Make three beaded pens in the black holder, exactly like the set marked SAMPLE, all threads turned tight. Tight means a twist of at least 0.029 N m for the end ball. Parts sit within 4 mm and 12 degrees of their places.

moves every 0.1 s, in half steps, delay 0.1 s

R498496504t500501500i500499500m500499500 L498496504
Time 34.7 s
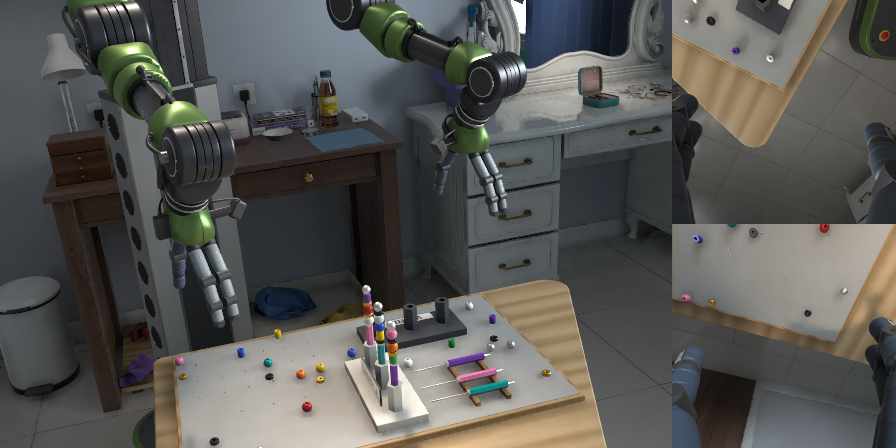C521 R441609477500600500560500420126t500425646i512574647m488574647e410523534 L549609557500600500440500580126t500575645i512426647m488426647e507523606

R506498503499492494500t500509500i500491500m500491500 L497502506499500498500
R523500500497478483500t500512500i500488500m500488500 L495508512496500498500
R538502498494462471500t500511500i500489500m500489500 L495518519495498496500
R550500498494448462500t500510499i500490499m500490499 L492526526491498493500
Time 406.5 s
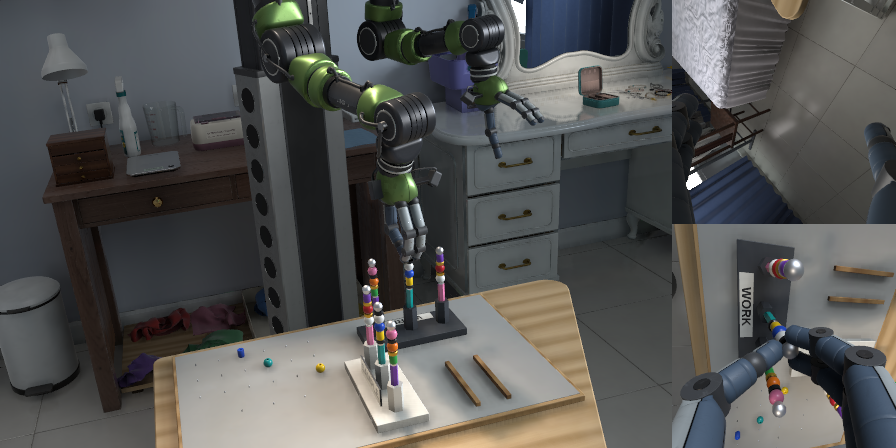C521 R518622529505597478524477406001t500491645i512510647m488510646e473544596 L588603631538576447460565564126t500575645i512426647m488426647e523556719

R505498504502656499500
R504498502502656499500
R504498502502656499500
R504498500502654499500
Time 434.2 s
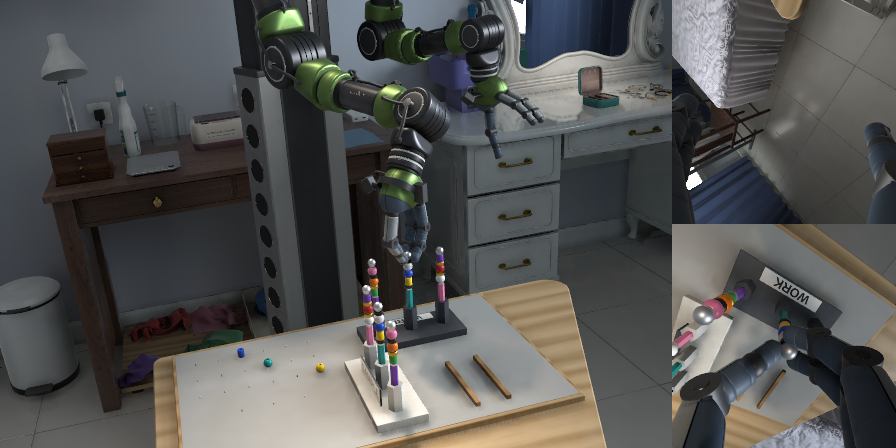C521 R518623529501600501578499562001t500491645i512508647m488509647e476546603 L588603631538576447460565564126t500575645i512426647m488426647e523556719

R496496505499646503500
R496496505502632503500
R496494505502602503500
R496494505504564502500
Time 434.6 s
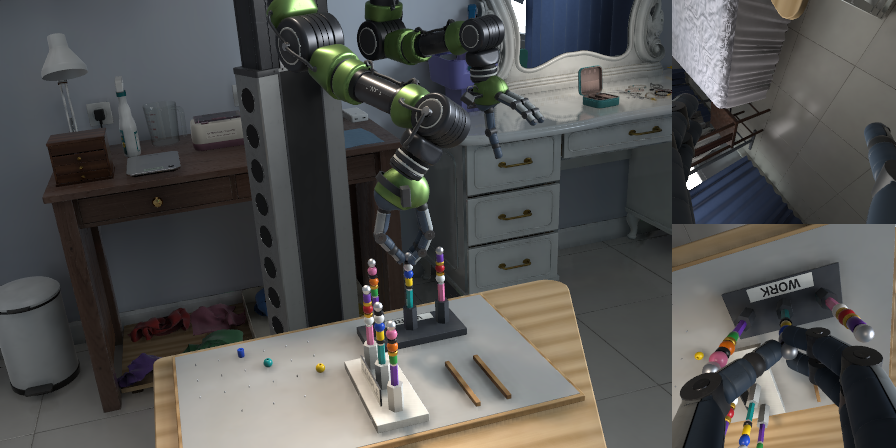C521 R518623529501600499600499502000t500491645i512507646m488509647e482539594 L588603631538576447460565564126t500575645i512426647m488426647e523556719

Rt500505499i500497499m500496499
Rt500504499i500498499m500497499
R499496503500504500500
hold
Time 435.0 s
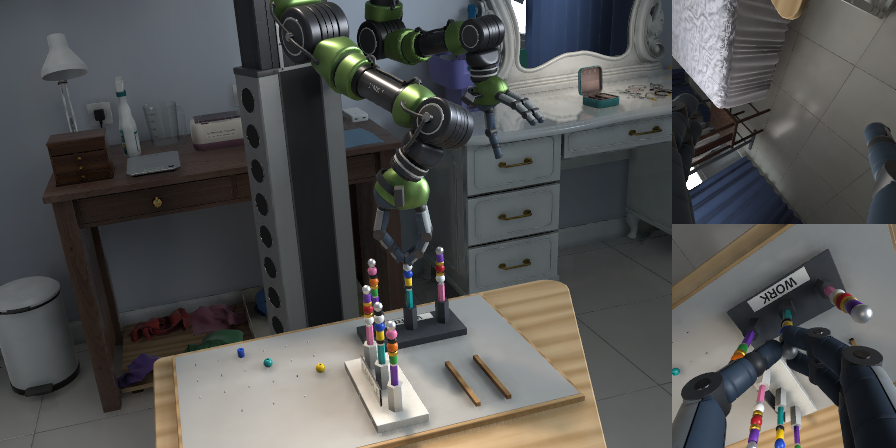C521 R517622529500600501598501482001t500491646i512508647m488509647e485534589 L588603631538576447460565564126t500575645i512426647m488426647e523556720

hold
hold
Rt500503498i500498499m500498499
Rt500498499i500503499m500502499
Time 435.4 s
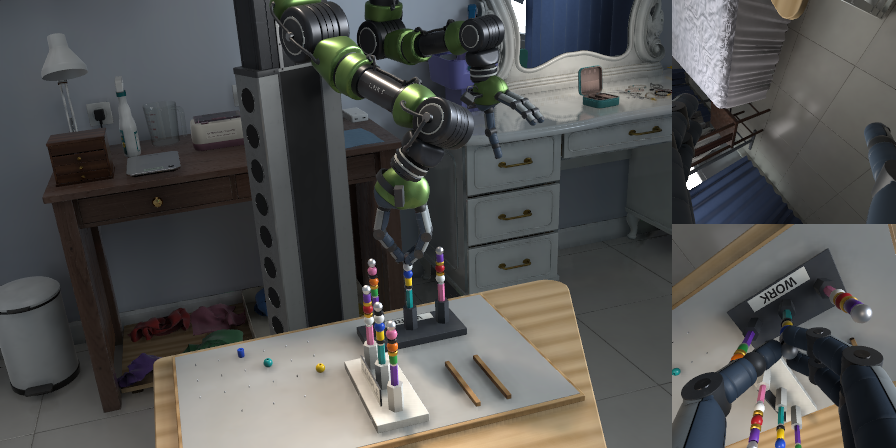C521 R518622529499600500598501482001t500490646i512508647m488509647e485534589 L588603631538576447460565564126t500575645i512426647m488426647e523556720

Rt500493500i500508500m500507500
Rt500491500i500509500m500508500
Ri500509500m500508500
Ri500506500
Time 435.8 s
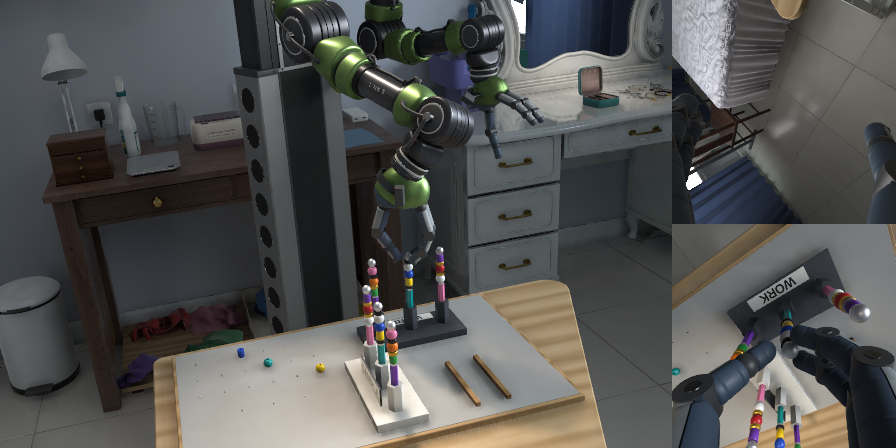C521 R518622529500600500598500482016t500482645i512516646m488516647e485534589 L588603632538576447460565564126t500575645i512426647m488426647e523556720

Rt500499500i500502500m500502500
hold
R498498501500484500500
R498500501500456500500
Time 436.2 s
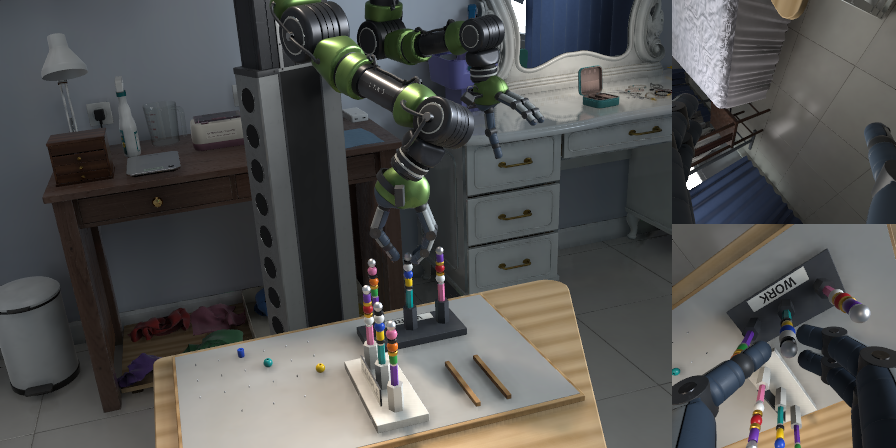C521 R518622529500600500599500483020t500481645i512518646m488518646e485534589 L588603631538576447460565564126t500575645i512426647m488426647e523556720

R498500501500420500500
R498500501499386498500
R498498501499364498500
R498498501500352500500
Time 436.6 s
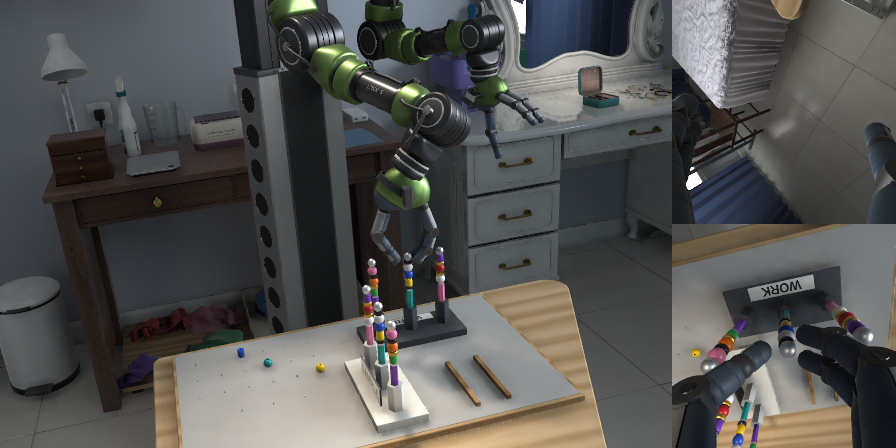C521 R518623529501600501595499532019t500481645i512518646m488518646e480542597 L588603631538576447460565564126t500575645i512426647m488426647e523556720

R497496499498348501500
R497498499498346501500
R497498499497346499500
R500498500496346498500
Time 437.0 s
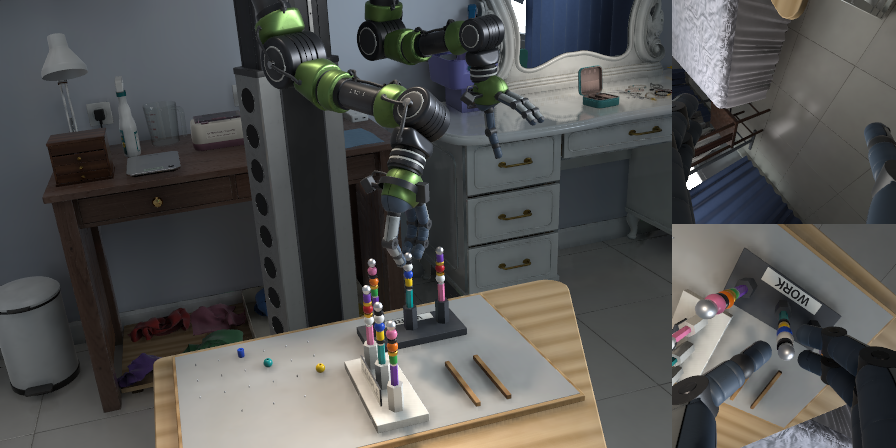C521 R518623529500600502542498591019t500481645i512518646m488518646e471550608 L588603632538576447460565564126t500575645i512426647m488426647e523556719

R500496500496354498500
R502496499495368496500
R501496497495400496500
R501496497495438496500
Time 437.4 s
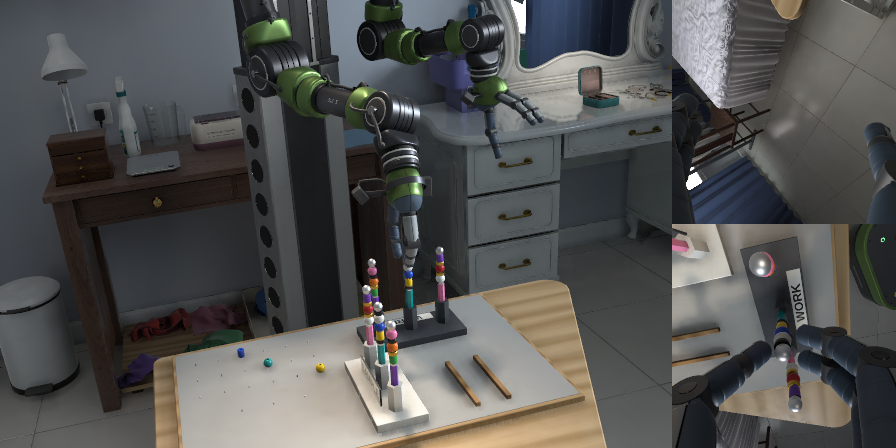C521 R518622529499600502471498596019t500481645i512518646m488518646e463554614 L588603632538576447460565564126t500575645i512426647m488426647e523556719

hold
hold
hold
hold
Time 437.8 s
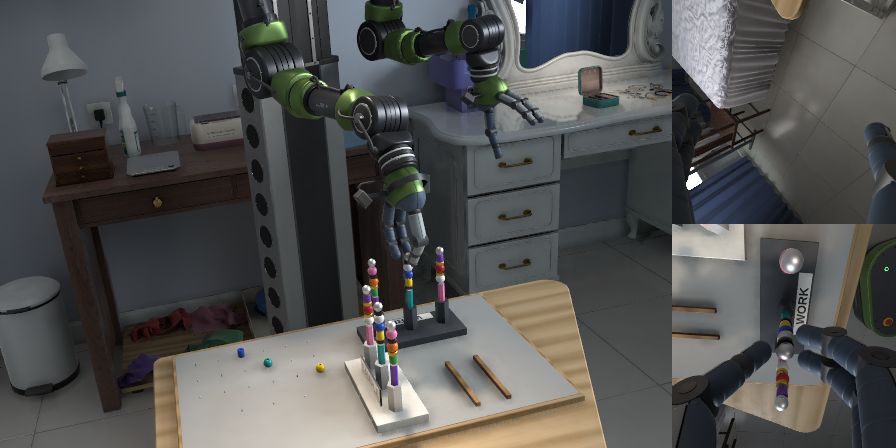C521 R518622528500600500459500591019t500481645i512518646m488518646e462554615 L588603631538576447460565564126t500575645i512426647m488426647e523556719

hold
R498500501500500500500t500504500i500496500m500495500
hold
Rt500504500i500496500m500495500
Rt500504500i500496500m500495500
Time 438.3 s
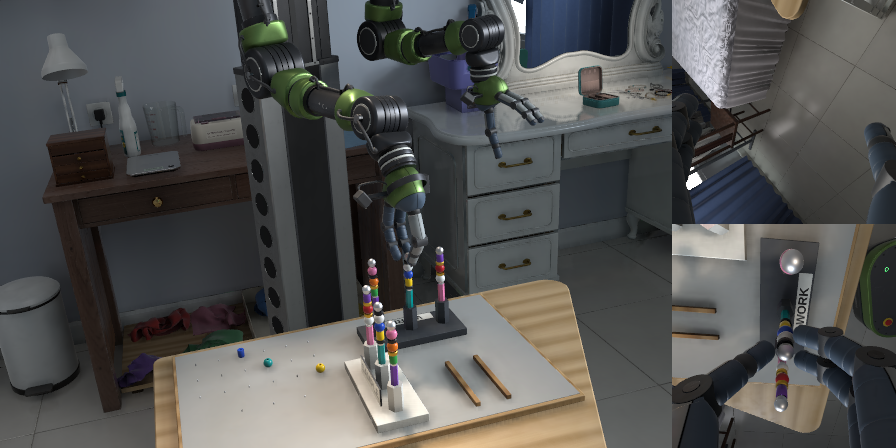C521 R518622528500600500459500591013t500485645i512515646m488514647e462554615 L588603631538576447460565564126t500575645i512426647m488426647e523556719

Rt500504500i500496500m500495500
Rt500504500i500496500m500495500
Rt500499500i500496500m500499500
Rt500499500i500496500
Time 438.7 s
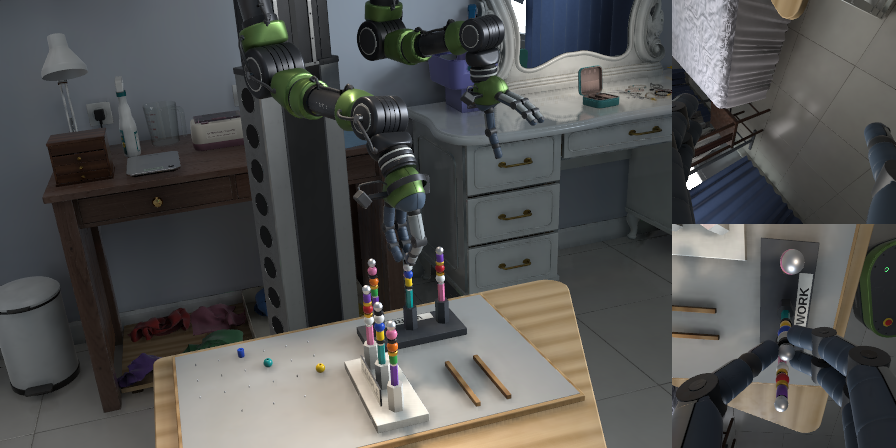C521 R518622528500600500459500591006t500488646i512511646m488511647e462554615 L588603631538576447460565564126t500575645i512426647m488426647e523556719

Ri500496500m500500499
Ri500496501
Rt500502499i500500499m500498499
Rt500505498i500499499m500496499
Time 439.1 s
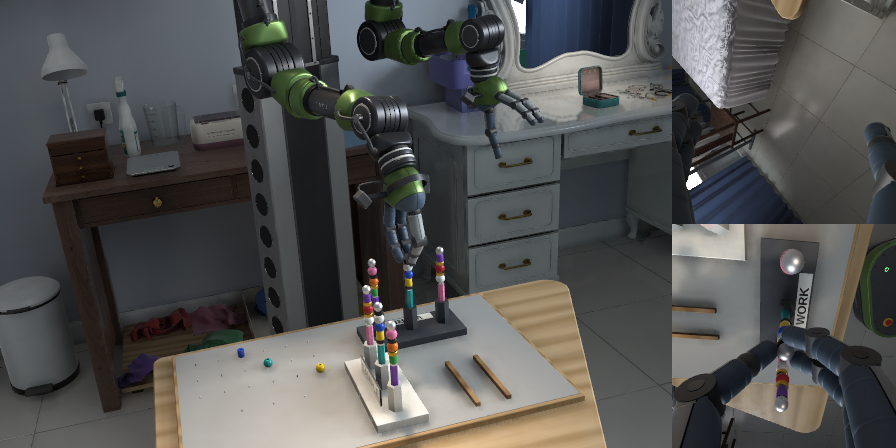C521 R518622528500600500459500591005t500486646i512507647m488511647e462554615 L588603631538576447460565564126t500575645i512426647m488426647e523556719

R498498501500516500500t500504499i500500499
R498498501500542500500
R498498501501574502500m500496499
R497500502501598502500t500503499i500499500
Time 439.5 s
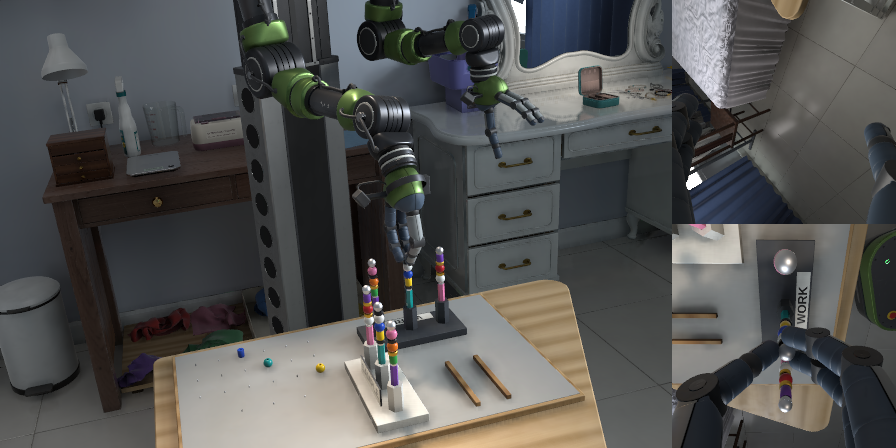C521 R518622528500600501475499597003t500488645i512507646m488511647e463554614 L588603631538576447460565564126t500575645i512426647m488426647e523556719

R498498501498614501500i500498499m500495498
R497498499498620501500t500504498
R497498499497624502500i500498499m500495498
R497498499497624502500t500505498m500495498
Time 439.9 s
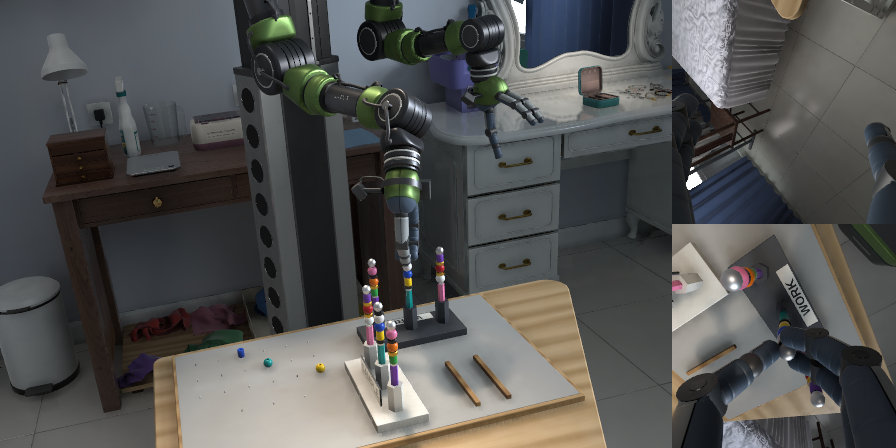C521 R518623529500600501535499594002t500489645i512506645m488510646e469551610 L588603631538576447460565564126t500575645i512426647m488426647e523556719

R497498499497624502500m500494498
R497496502498624501500
R497496502498626501500t500505498i500498499
R497496502501626502500
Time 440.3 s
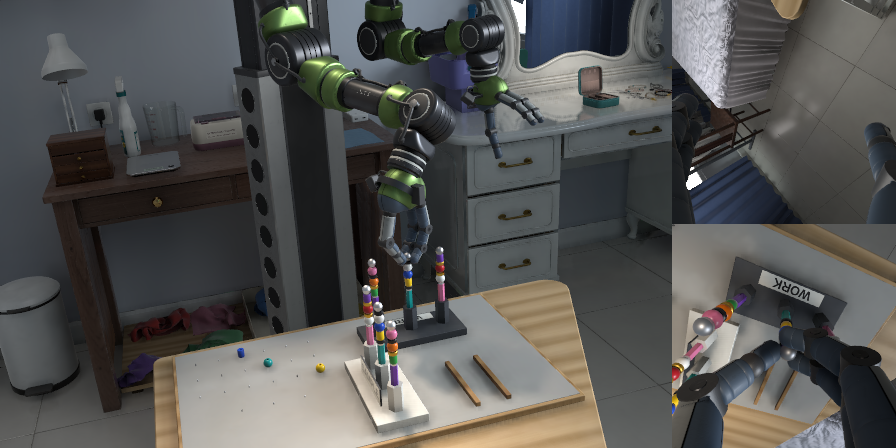C521 R518623529501600500580499560001t500489644i512505645m488509646e475547604 L588603632538576447460565564126t500575645i512426647m488426647e523556719

R497496502501622502500
R497496502501614502500
R498494501501590502500
R498494501501558502500
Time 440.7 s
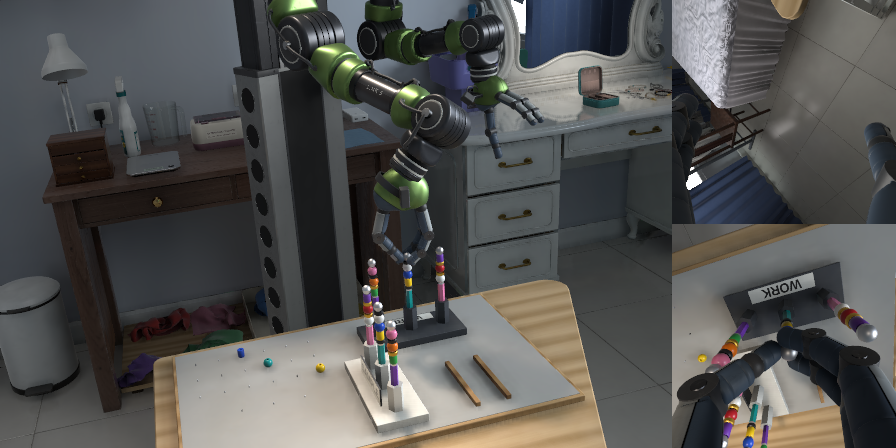C521 R517623529500600500600500500000t500490644i512503644m488509647e483538593 L588603632538576447460565564126t500575645i512426647m488426647e523556719

hold
hold
hold
hold
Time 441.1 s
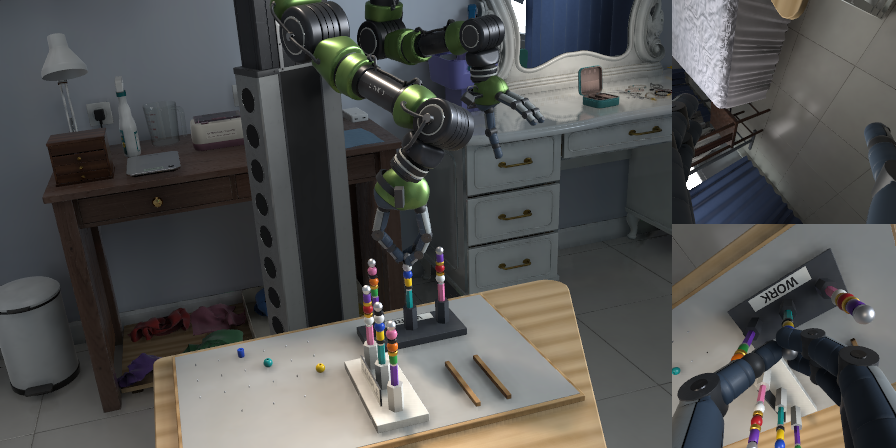C521 R517623529499600500598501482000t500490644i512503644m488509647e485534588 L588603632538576447460565564126t500575645i512426647m488426647e523556720

hold
Rt500503499i500502501m500495498
Rt500498500i500507502m500500499
Rt500493501i500513502m500506500
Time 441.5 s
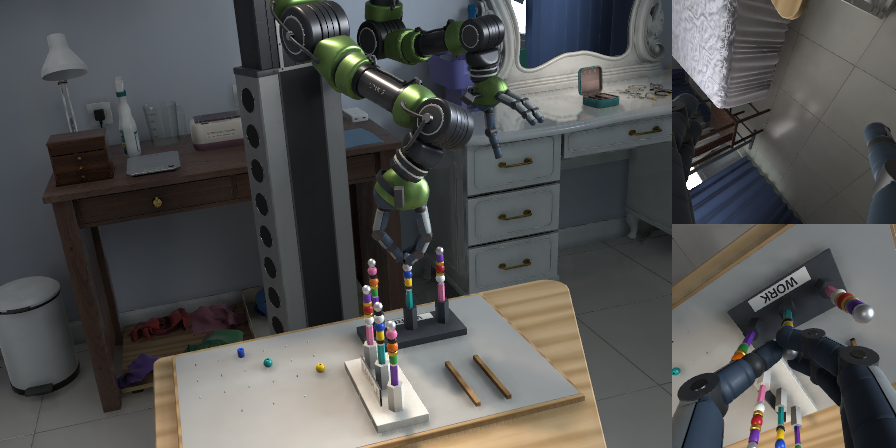C521 R517623529499600500598501482000t500490644i512504644m488510647e485534588 L588603632538576447460565564126t500575645i512426647m488426647e523556720

Rt500491501i500514502m500507500
Ri500514502m500507500
hold
Ri500503501m500502500
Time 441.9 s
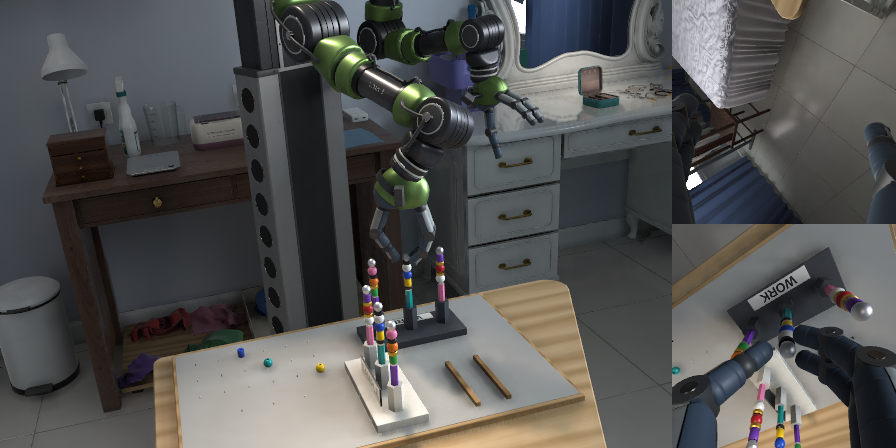C521 R517622529499600500598501482019t500481645i512518646m488518647e485534588 L588603631538576447460565564126t500575645i512426647m488426647e523556719

Ri500500501
R499498503500484500500i500499500m500499500
R499498503500456500500
R498498501499420498500
R498500501499386498500
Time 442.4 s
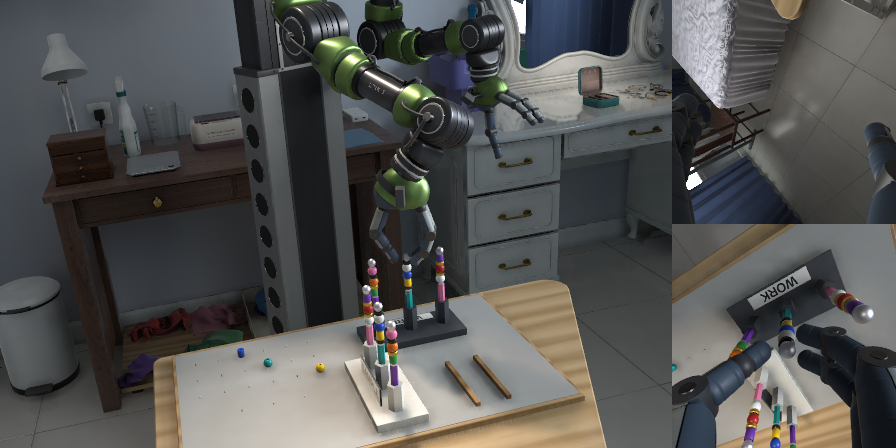C521 R518622529500600500600500494019t500481645i512518647m488518647e484537591 L588603631538576447460565564126t500575645i512426647m488426647e523556720

R498498501499364498500
R498498501498352501500
R498498501498348501500
R498498501498346501500
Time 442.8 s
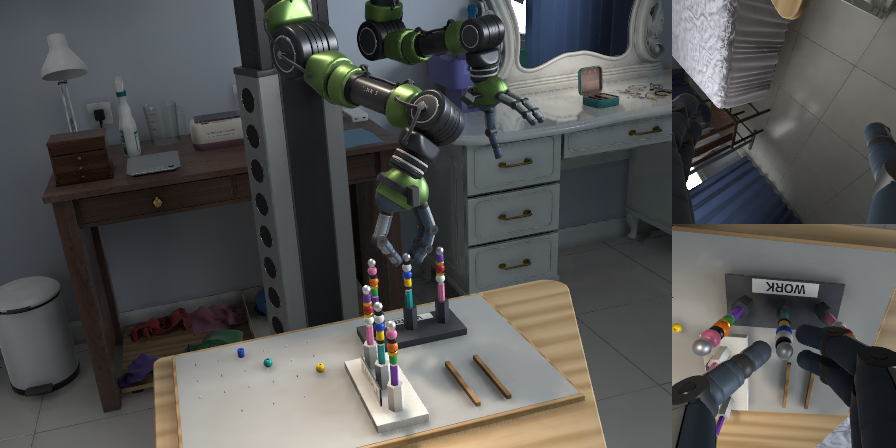C521 R518623529501600501581499559019t500481645i512518647m488517647e476547603 L588603632538576447460565564126t500575645i512426647m488426647e523556720

R500498500497346499500
R500498500497346499500
R499496498496354498500
R501496497496368498500
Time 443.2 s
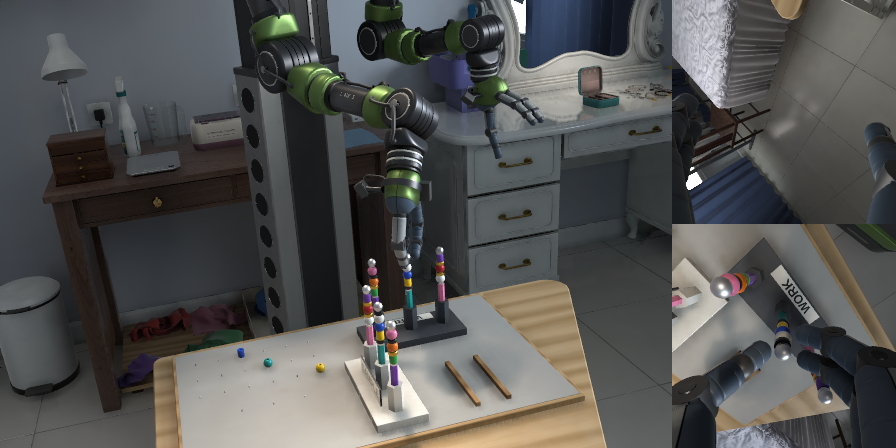C521 R518623529499600503512498599019t500481645i512518647m488517647e466553612 L588603632538576447460565564126t500575645i512426647m488426647e523556719

R501496497495400496500
R501496497495438496500
hold
R500498500
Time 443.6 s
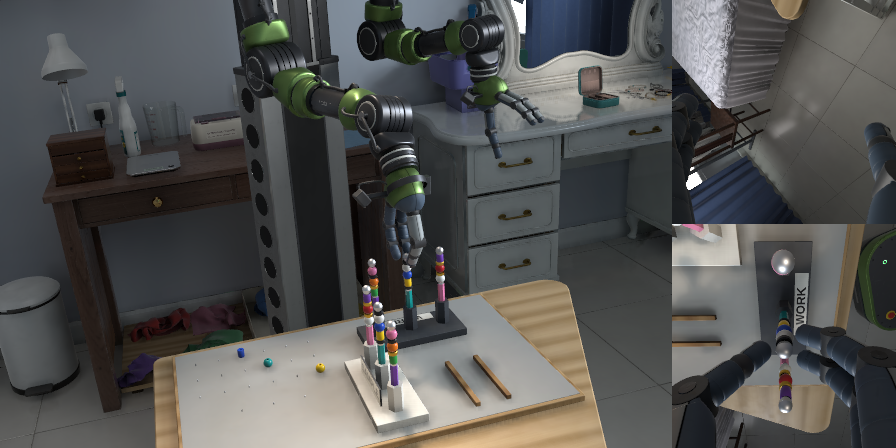C521 R518622528499600500461499592019t500481645i512518647m488517647e462554614 L588603631538576447460565564126t500575645i512426647m488426647e523556719

hold
hold
hold
R498498501500500500500t500505500i500495500m500495500
hold
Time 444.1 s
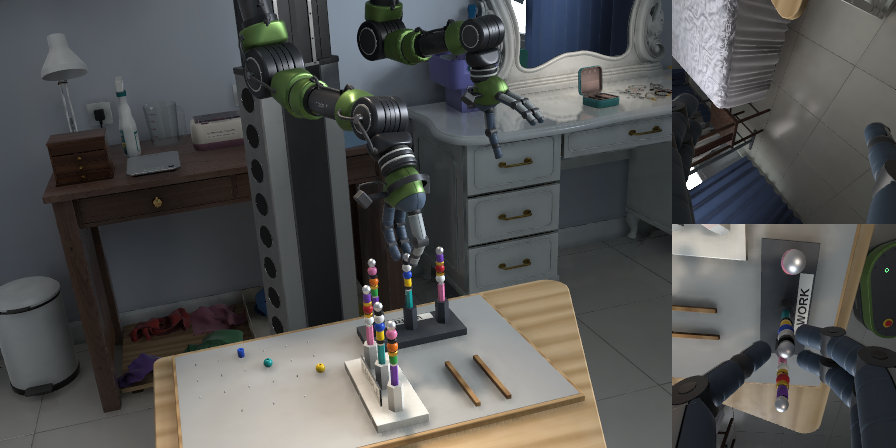C521 R518622528500600500459500591019t500481645i512518647m488517647e462554615 L588603631538576447460565564126t500575645i512426647m488426647e523556719

Ri500495500m500495500
Rt500505500i500495500m500494500
Rt500505500i500495500m500495500
Ri500495500m500494500
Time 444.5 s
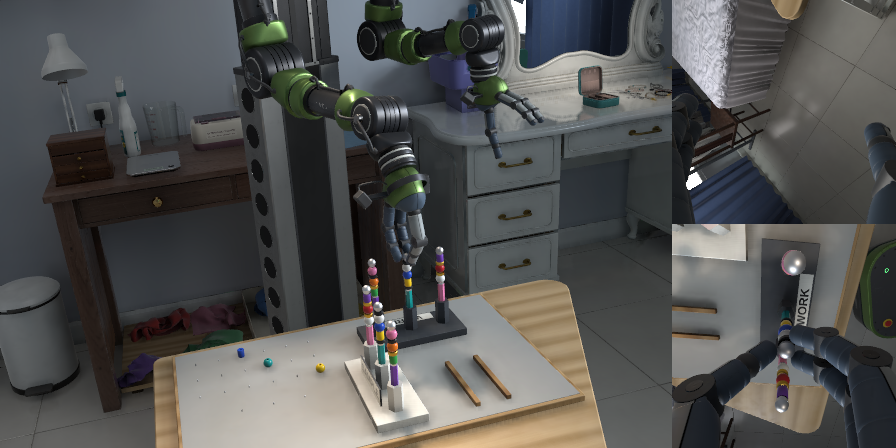C521 R518622528500600500459500591008t500486645i512512647m488512647e462554614 L588603631538576447460565564126t500575645i512426647m488426647e523556719

Rt500499500i500495500m500497500
Rt500499500i500494500m500499500
Rt500504498i500498498m500497498
Rt500509497i500497498m500495498
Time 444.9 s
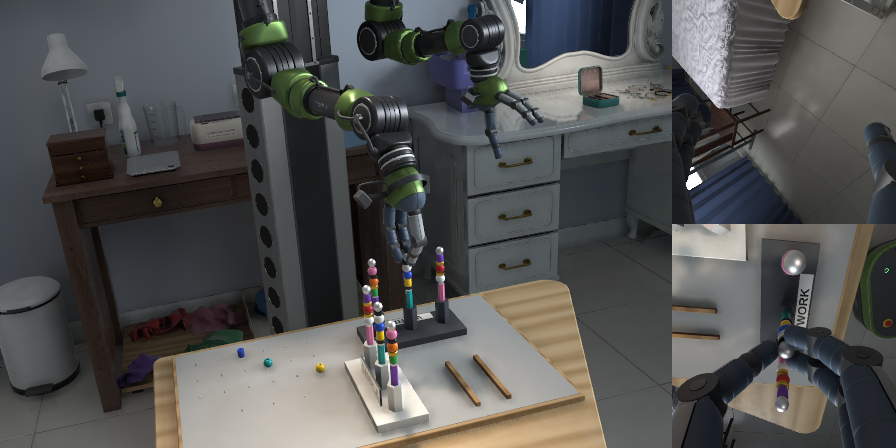C521 R518622528500600500459500591004t500487646i512508647m488509647e462554614 L588603632538576447460565564126t500575645i512426647m488426647e523556719

Rt500508497i500499498m500496498
Rt500506498i500497499
R499498503500516500500i500496498
R498500504500544500500
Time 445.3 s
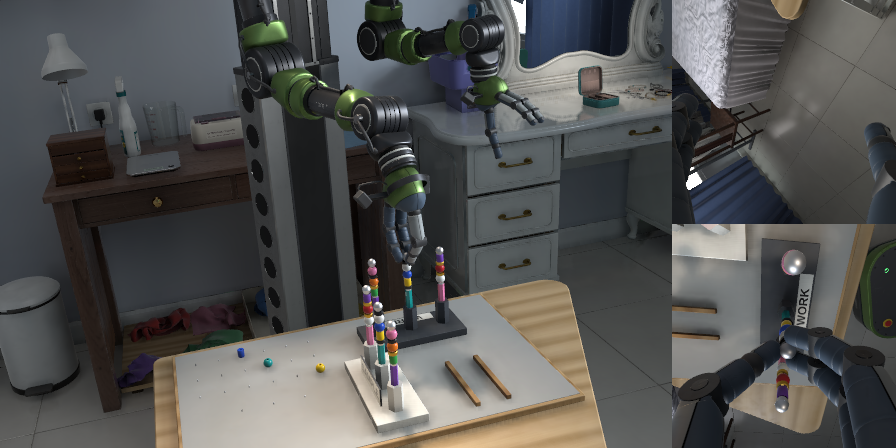C521 R518622528500600500459500591002t500490645i512509647m488508647e462554614 L588603631538576447460565564126t500575645i512426647m488426647e523556719

R498500504500574500500
R497500502500598500500
R498498501500614500500m500495498
R497498502498622501500
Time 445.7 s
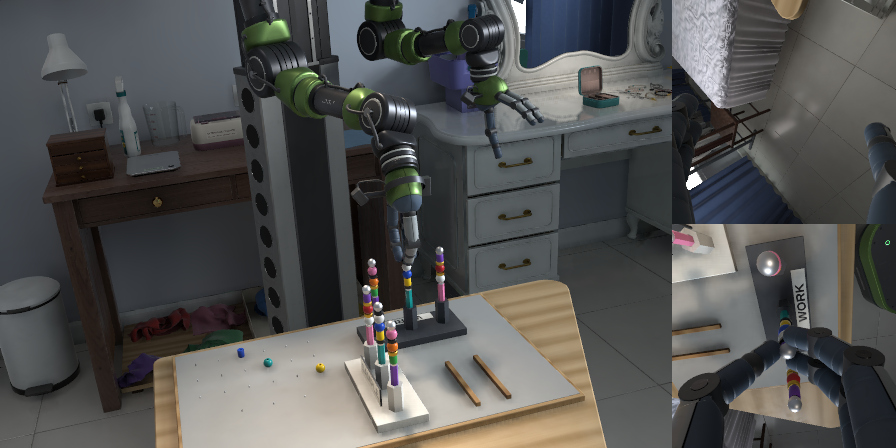C521 R518623529500600501495499600001t500489645i512508646m488508647e466553613 L588603632538576447460565564126t500575645i512426647m488426647e523556719

R497498502498624501500
R498496501497624502500t500506498i500497499m500494498
R498496501499624503500t500507497
R498496501499626503500
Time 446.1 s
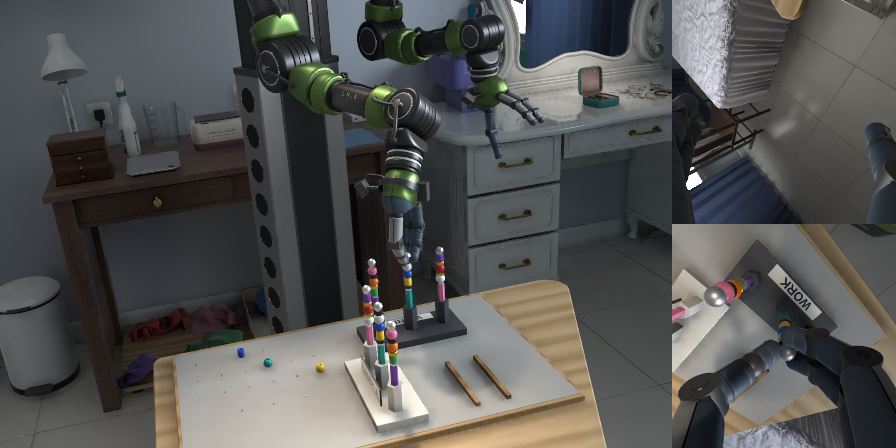C521 R518623529501600501557499582000t500489645i512506645m488508647e473549606 L588603631538576447460565564126t500575645i512426647m488426647e523556719

R497496502499626503500
R498496504499624503500
R498496504499620503500
R498496504501614502500
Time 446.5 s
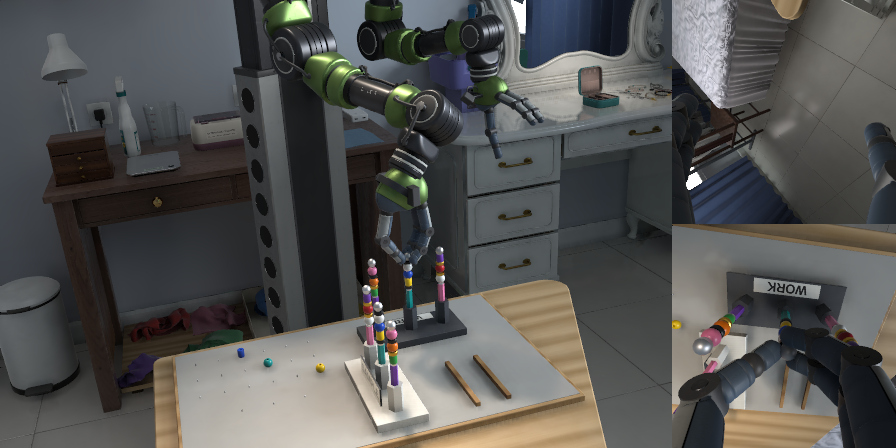C521 R518623529500600500595500530000t500490645i512506645m488508647e481541596 L588603631538576447460565564126t500575645i512426647m488426647e523556719

R497494502501592502500
R497494502501558502500
hold
Rt500505498
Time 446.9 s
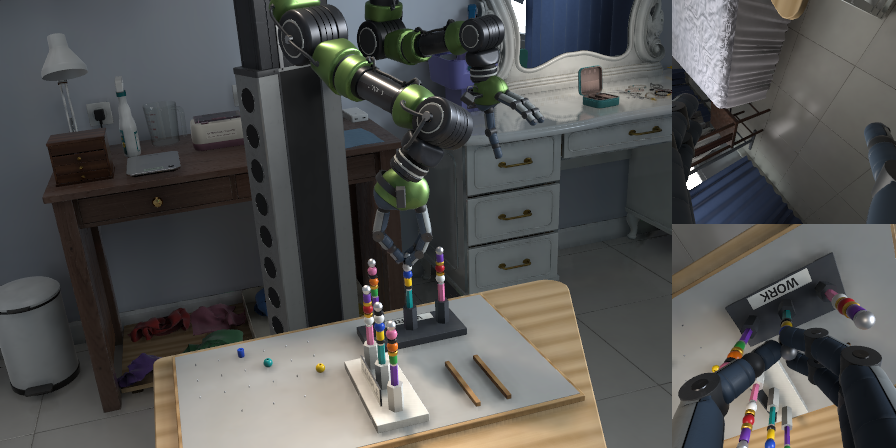C521 R517623529499600500599501485000t500490645i512505645m488508647e485534589 L588603631538576447460565564126t500575645i512426647m488426647e523556720

Rt500504499i500499500m500495498
hold
hold
hold
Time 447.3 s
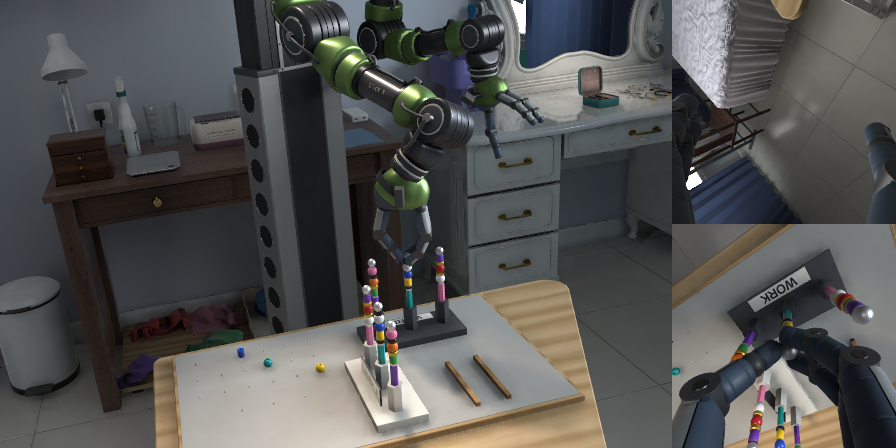C521 R517623529499600500598501482000t500490645i512505646m488509647e485534589 L588603632538576447460565564126t500575645i512426647m488426647e523556720

hold
R500496500
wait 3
Rt500505497
Rt500502499i500502500m500498498
Rt500496500i500508501m500504499
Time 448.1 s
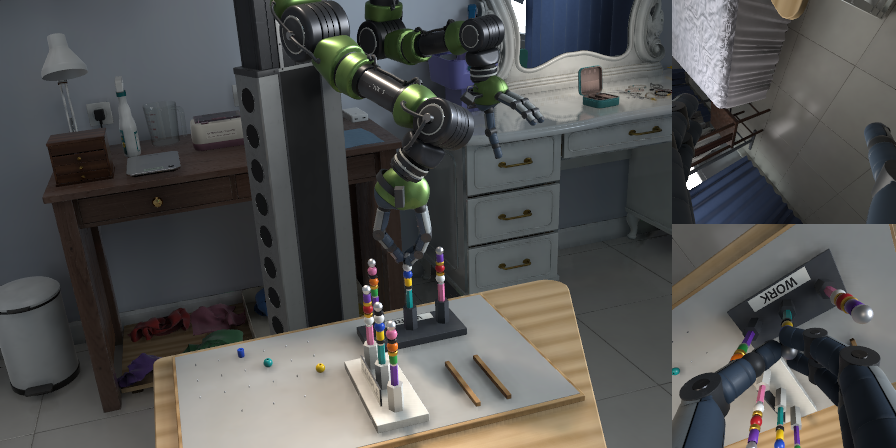C521 R517623529499600501598501482000t500490645i512505646m488509647e485534588 L588603631538576447460565564126t500575645i512426647m488426647e523556719

Rt500492500i500512501m500508499
Rt500491500i500512501m500508499
Rt500494501i500510501m500507500
Ri500504500m500503500
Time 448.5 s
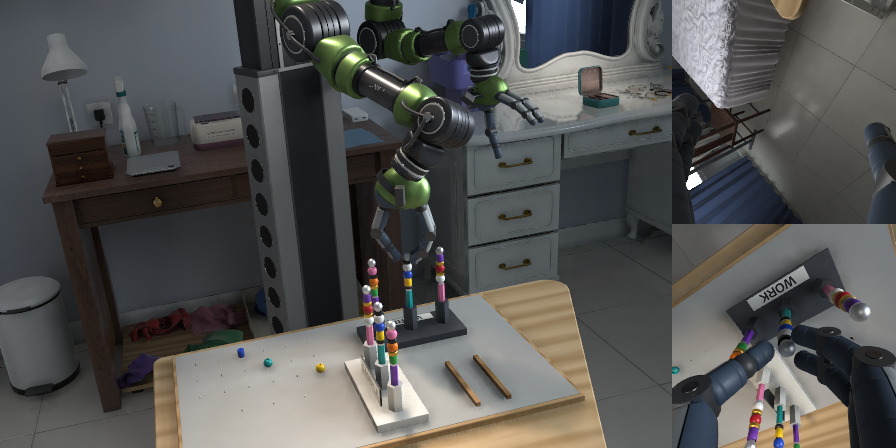C521 R518622529499600500598501482018t500482645i512517647m488517646e485534588 L588603631538576447460565564126t500575645i512426647m488426647e523556719

Ri500501500
R499498503499496498500
R499498503499470498500i500499500
R498498501499438498500
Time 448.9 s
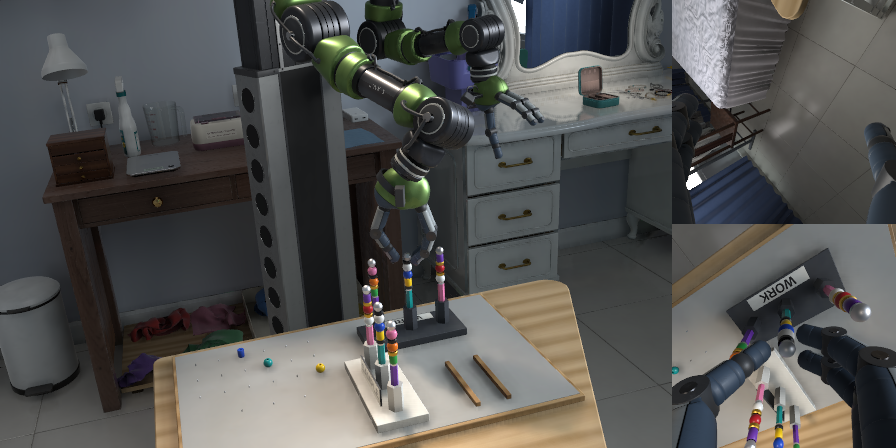C521 R518622529500600500599500485020t500481646i512518647m488518646e485534589 L588603631538576447460565564126t500575645i512426647m488426647e523556720

R498498501500402500500
R498498501500376500500
R500498500500358500500
R498498501498350501500
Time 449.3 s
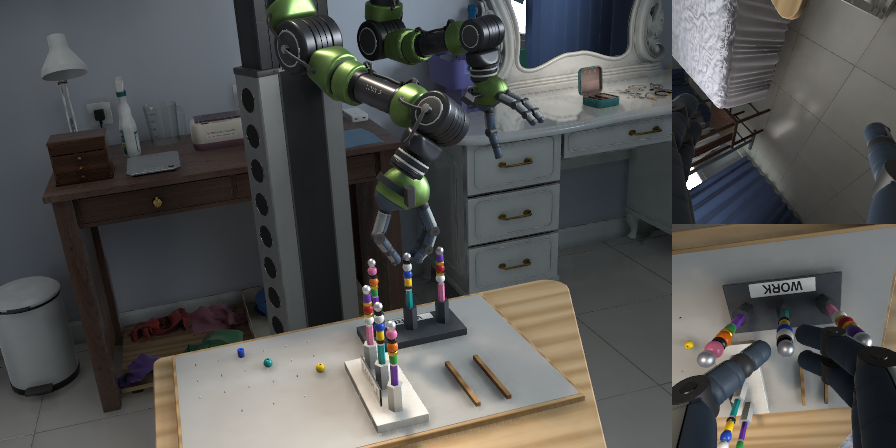C521 R518622529501600501595499533020t500481646i512517647m488518646e481540596 L588603631538576447460565564126t500575645i512426647m488426647e523556720

R497498499498346501500
R497498499497346499500
R500498500497346499500
R500496500496348498500
